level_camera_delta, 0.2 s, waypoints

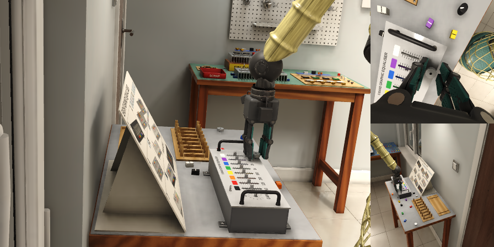R 224 436 1309, 0 100 0, 99 0 17, 31. Camera 517, 2 28 96, 100 -7 0

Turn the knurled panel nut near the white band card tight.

R500500499500447500500
